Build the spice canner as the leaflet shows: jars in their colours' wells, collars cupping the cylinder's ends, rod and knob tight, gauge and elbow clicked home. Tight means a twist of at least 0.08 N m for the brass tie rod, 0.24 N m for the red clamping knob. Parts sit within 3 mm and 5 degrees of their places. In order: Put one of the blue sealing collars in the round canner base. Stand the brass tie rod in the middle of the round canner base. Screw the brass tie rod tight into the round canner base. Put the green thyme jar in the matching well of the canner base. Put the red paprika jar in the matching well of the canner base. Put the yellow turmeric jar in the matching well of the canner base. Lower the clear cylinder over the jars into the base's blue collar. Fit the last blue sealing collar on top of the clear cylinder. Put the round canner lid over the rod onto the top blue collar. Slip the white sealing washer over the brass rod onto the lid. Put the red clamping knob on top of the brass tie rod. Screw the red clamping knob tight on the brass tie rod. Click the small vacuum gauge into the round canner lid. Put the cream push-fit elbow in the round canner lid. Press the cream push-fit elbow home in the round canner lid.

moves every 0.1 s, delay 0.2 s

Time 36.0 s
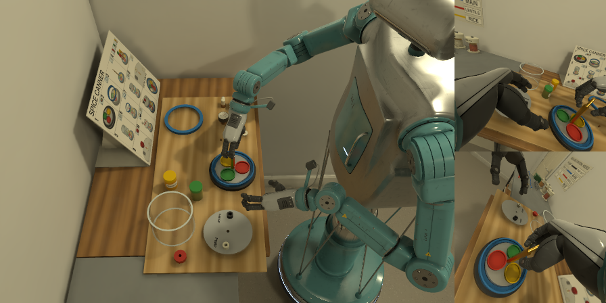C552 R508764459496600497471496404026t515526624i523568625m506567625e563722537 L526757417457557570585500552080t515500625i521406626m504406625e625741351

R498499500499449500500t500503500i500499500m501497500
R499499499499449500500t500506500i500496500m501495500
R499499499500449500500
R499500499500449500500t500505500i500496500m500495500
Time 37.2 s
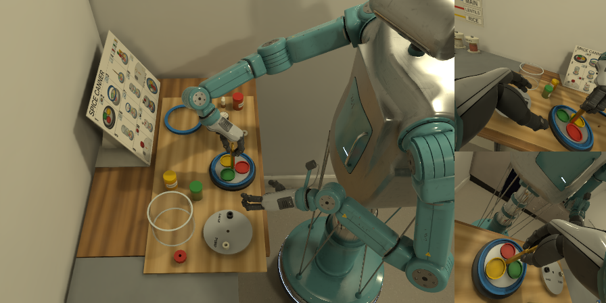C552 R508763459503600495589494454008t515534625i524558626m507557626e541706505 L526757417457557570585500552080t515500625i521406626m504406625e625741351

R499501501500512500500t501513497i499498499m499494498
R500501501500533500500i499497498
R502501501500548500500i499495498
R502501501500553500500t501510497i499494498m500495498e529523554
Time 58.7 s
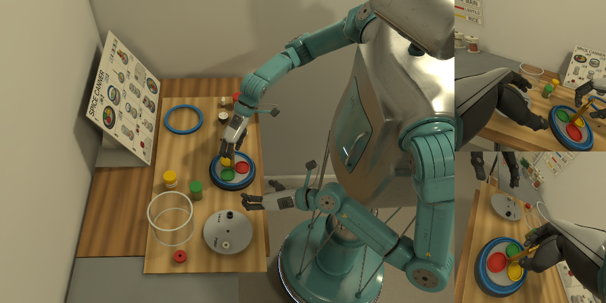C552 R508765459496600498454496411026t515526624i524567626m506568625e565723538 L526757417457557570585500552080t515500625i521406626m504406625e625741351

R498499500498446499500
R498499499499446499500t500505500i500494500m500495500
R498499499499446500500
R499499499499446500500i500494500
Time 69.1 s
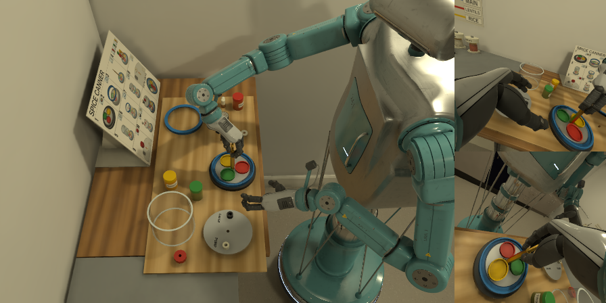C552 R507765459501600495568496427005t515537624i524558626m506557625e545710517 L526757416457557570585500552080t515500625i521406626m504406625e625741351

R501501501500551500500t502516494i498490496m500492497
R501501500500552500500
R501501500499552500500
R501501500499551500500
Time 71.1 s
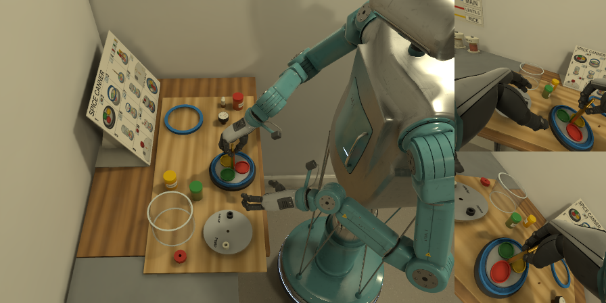C552 R509765459495600502401495485002t511539623i524553625m506557625e570734524 L526757416457557570585500552080t515500625i521406626m504406625e625741351

R499500501500511500500
R499500501500520500500t512517493i498494497
R500500500500515500500
R500500499501506500500
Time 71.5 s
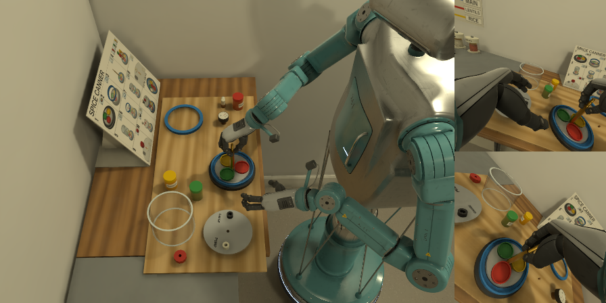C552 R508765459495600502400495500001t511539623i524553625m506558626e570736520 L526757417457557570585500552080t515500625i521406626m504406625e625741351

Rt513516494m499487493
hold
hold
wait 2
R501499499
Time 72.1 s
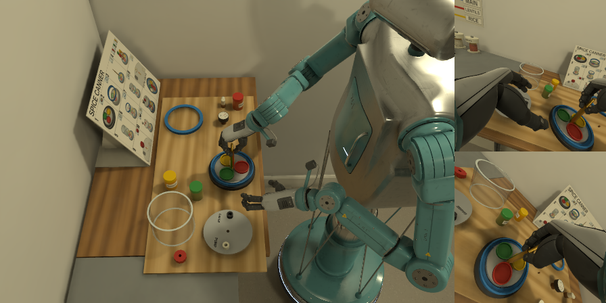C552 R508765459495600503400495505001t512539623i524553624m506558625e570736518 L526757417457557570585500552080t515500625i521406626m504406625e625741351

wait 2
R500499498500511500500
R500499498500520500500
R501499498500516500500t513516494m499486493
hold
R500499500
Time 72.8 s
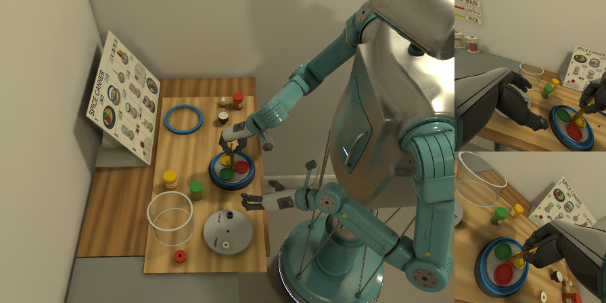C552 R508765459496600504403495522001t511539623i524552624m506559626e570738512 L526757417457557570585500552080t515500625i521406626m504406625e625741351

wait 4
R500498500m500485492
hold
hold
Rt507508497i499498499m501492496
Rt500501500i500501500m501500500
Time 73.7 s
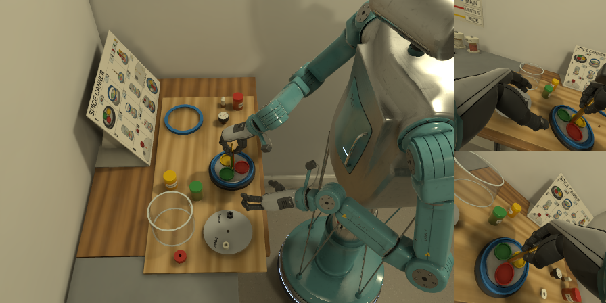C552 R508765459496600504403495523002t510539623i524553624m505559626e570738512 L526757417457557570585500552080t515500625i521406626m504406625e625741351

Rt500499500m500501500
Rt501498500i500502500m499501500
Rt501498500i500502500m499501500
Rt501497500i500503500m500502500
Rt502492500i501510500m501506499
Rt503493501i500512501
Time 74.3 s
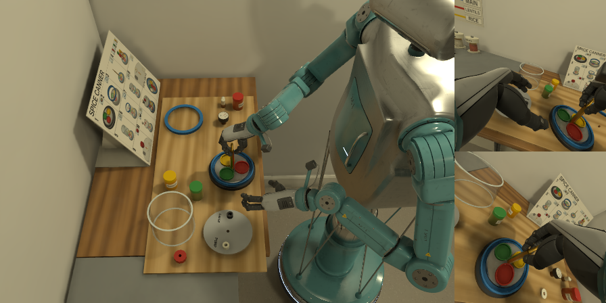C552 R508764458496600504403495523007t511536623i524555624m504562626e570737512 L526757417457557570585500552080t515500625i521406626m504406625e625741351

Rt503494501i499513501m501503499
Rt503498501i499505501m501500500
Ri500500501
Rt501499500
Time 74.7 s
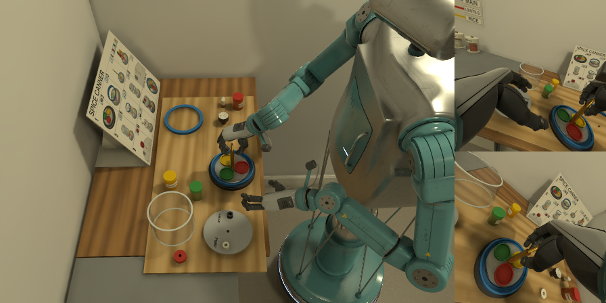C552 R508764459496600504403495524023t514529624i524568625m506566625e570737512 L526757417457557570585500552080t515500625i521406626m504406625e625741351

Ri500498500
hold
hold
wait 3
R500501500
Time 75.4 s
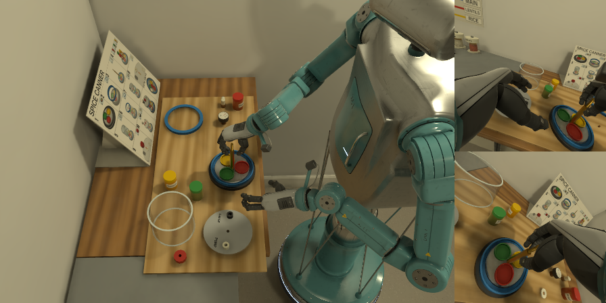C552 R508764459496600504403495524022t515528624i524565625m506566625e570737512 L526757417457557570585500552080t515500625i521406626m504406625e625741351

hold
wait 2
R500493500 L493502502497503500500t500496500i500504500m500505501
R500485500 L483504506494507499500t500490500i500510500
R499475500 L469507511489514498500m500505500
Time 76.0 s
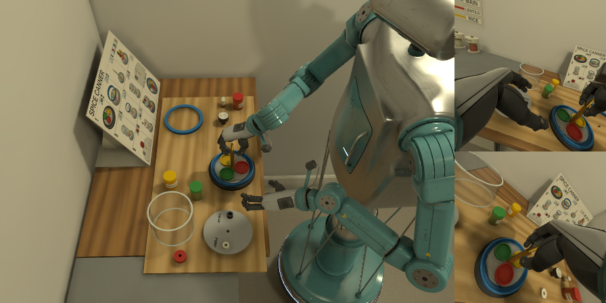C552 R508764459496600504403495524022t515528624i524565625m506566625e570737512 L526757417457558570585500552079t515500625i521406626m504406625e623741351

R499469501499500500500 L457510515485519497500t500497500i500504500m500505500
R500468506497502501500 L450510517483522497500t500498500i500502500m500505500
R500473514494505503500 L448511518481523497500m500501500
R500482530489510508500 L448511519481524497500
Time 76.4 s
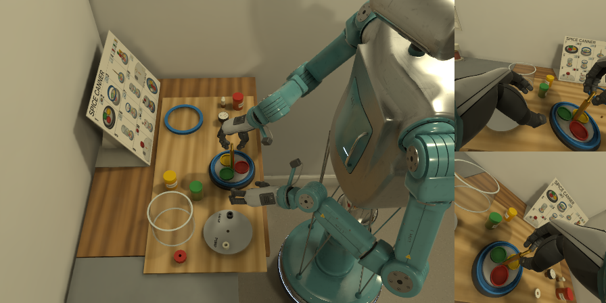C552 R508753459496600503403495524022t515528624i524565625m506566625e567735511 L512761422474570566595505532064t516492625i521415626m504413626e596739348

R500491543483515511500e529509539 L448511519481524497500t500501500i500499500m500501500
R500496549480517513500e539509545 L449510519482523497500t500499500i500501500
R500497550480517514500 L453509519483521497500i500500499
R501497549480517514500 L465507514487516498500i500501500
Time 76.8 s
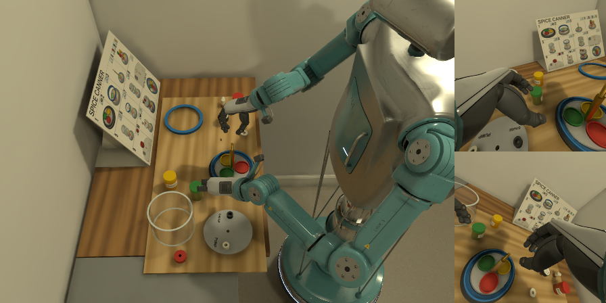C552 R508746472482597486409490541022t515528624i524565625m506566625e577738524 L492767429497587549600505497062t516492625i521415626m504414626e566727354

R501497548480517513500 L478504509492510499500t500498500i500501500
R501497548480517513500 L489502504496505500500t500500499i500499500
R500497548480517514500e549495523
R500498547480516514500 L499500500t499501500i500499500
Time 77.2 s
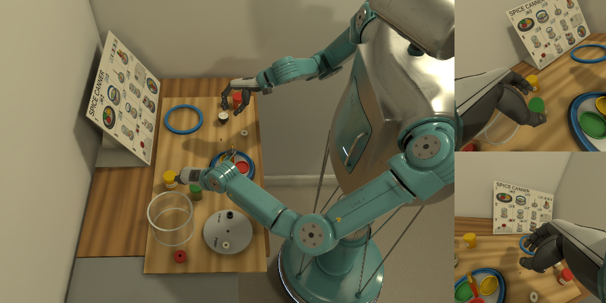C552 R507745492458584466425489565022t515528624i524565625m506566625e598739538 L479770434509594534597500476060t516490625i521416625m504415626e554719365

R500498543481515513500
R500499533486512509500
R500499521491509506500
R500500510495505503500 L499501500
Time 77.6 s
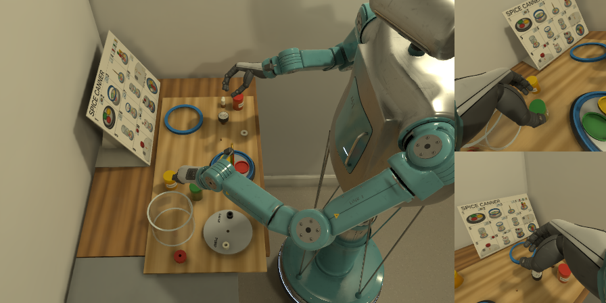C552 R507743510435563457443497582022t515528624i524565625m506566625e615737542 L479770434509594533597500475061t515491624i521415625m504415626e554718365

hold
hold
R500500500
hold
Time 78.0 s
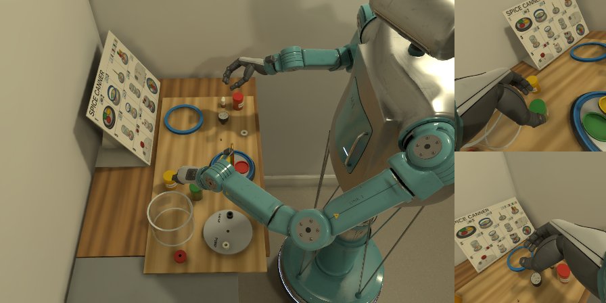C552 R506742514430557457448501585022t515528624i524565625m506566625e617738541 L478770434509594533597500475061t515491625i521415625m504415626e554718365

L500503500
L500509501
L500515501
L500518501
L500517500
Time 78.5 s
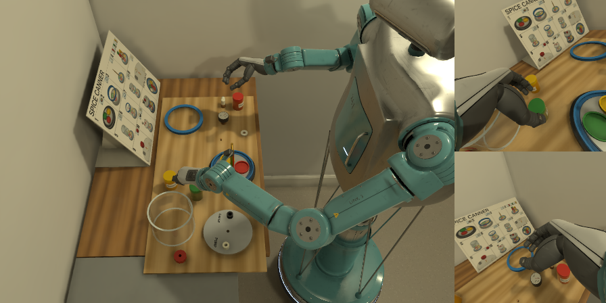C552 R507742514430558457448501585022t515528624i524565625m506566625e617738541 L479774435509594533597500475061t515491625i521415625m504415626e554719367

L501514500
L501510500
hold
hold
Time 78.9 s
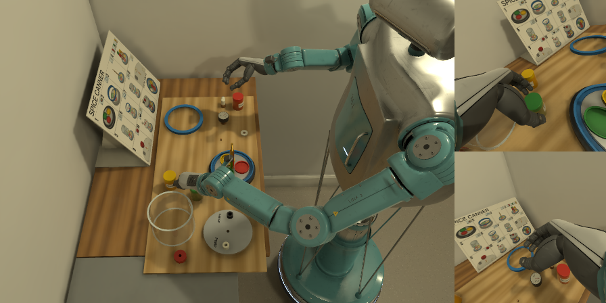C552 R507742514430558457448501585022t515528624i524565625m506566625e617738541 L479780435509594534597500475061t515491625i521415625m504415626e555721369

hold
Lt500496500i500505500m500505500
hold
Lt500496500i500505500m500505500
Lt500496500i500505500m500506500
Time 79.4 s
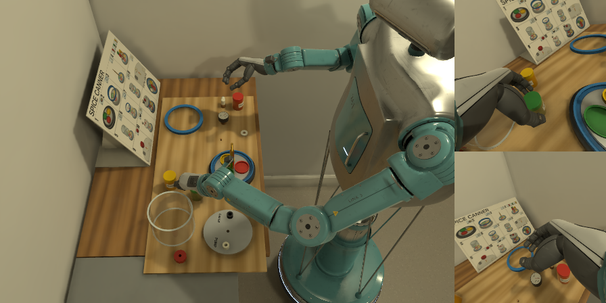C552 R507742514430558457448501585022t515528624i524565625m506566625e617738541 L479780435509594533597500475055t515489625i521419625m504418626e555721369

Lt500496500i500505500m500506500
Lt500496500i500505500m500506500
Lt500496500i500505500m500506500
Lt500496500i500505500m500506500
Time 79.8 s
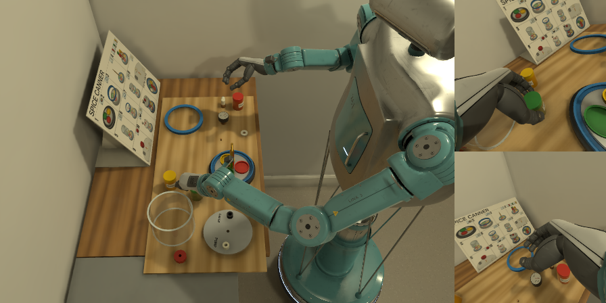C552 R507742514430558457448501585022t515528624i524565625m506566625e617738541 L479780435509594533597500475045t515484625i521424625m504425626e555721369

Lt500496500i500505500m500506500
Lt500495500i500505500m500501499
Lt500500499i500505500
Lt500496499i500502499m500503499
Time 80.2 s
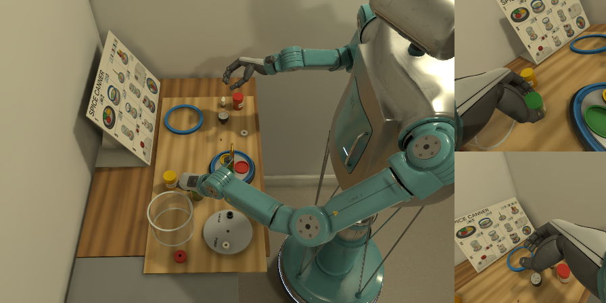C552 R507742514430558457448501585022t515528624i524565625m506566625e617738541 L479780435509594533597500475038t515482625i521430626m504430626e555721369

Lt501490498i500505498m500506498
Lt501486498i500506498m500506499
hold
hold
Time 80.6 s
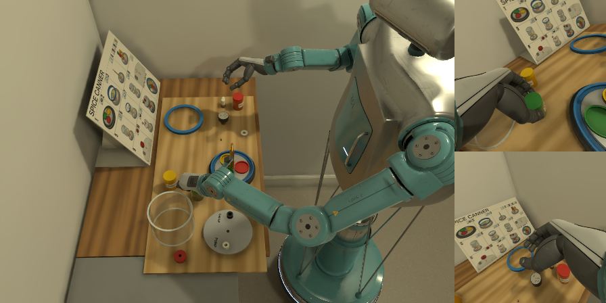C552 R507742514430558457448501585022t515528624i524565625m506566625e617738541 L479780435509594533597500475036t515482624i521431625m504431625e555721369

L499494500
L501487501
L506480505
L514476510e500497489
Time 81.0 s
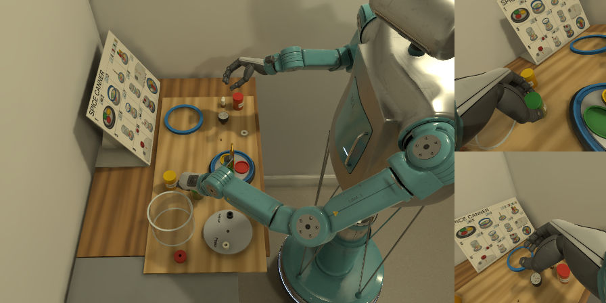C552 R506742514430558457448501585022t515528624i524565625m506566625e617738541 L479777435508594533597500475035t515481624i521431625m504430625e555721368

L525479518t501487498i499507499m500506499
L533485524t501485497i499508498m500506498
L538492529t501484497i499510498m501507498
L538497529
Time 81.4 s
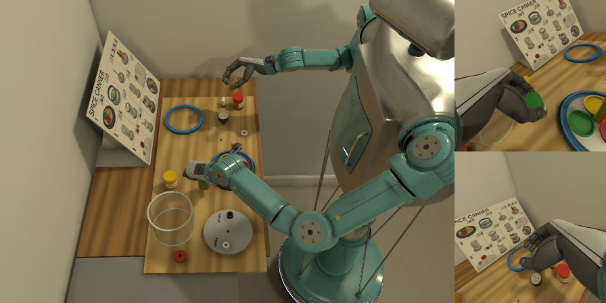C552 R506742514430558457448501585022t515528624i524565625m506566625e617738541 L488769442508594533597500476035t515481624i521431625m504431626e557722365

L533504524
L524508517i500509498
L513507509
L505503504
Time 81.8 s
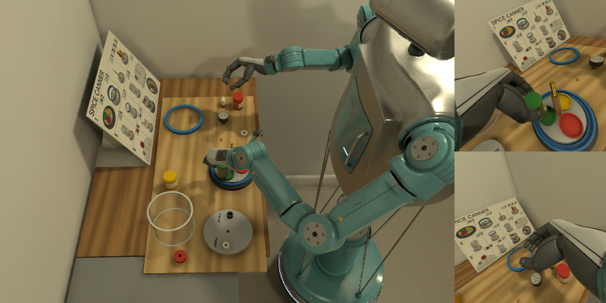C552 R507742514430558457448501585022t515528624i524565625m506566625e617738541 L502770451508594533597500476035t516481624i521431625m504431626e561727367

hold
hold
hold
L500502501499500501500
L500505502499500502500
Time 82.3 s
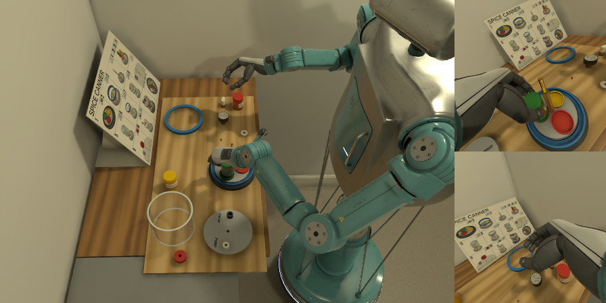C552 R506742514430558457448501585022t515528624i524565625m506566625e617738541 L503771452509594533597500475035t516481624i521431625m504431626e562728368

L500507502
L500507501
L500508500
L500508499
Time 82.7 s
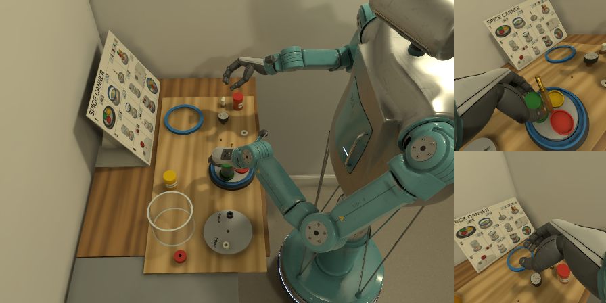C552 R507742514430558457448501585022t515528624i524565625m506566625e617738541 L503773453507594533597502475035t516481624i521431625m504431626e562729369

hold
L501507500
hold
hold
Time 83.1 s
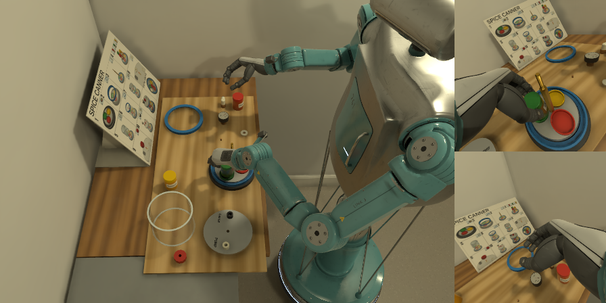C552 R507742514430558457448501585022t515528624i524565625m506566625e617738541 L503773453507594533597502475035t516481624i521431625m504431625e563729369

L501503501
L501500501
L501497501e497497499
L501496500499500500500
L500496499
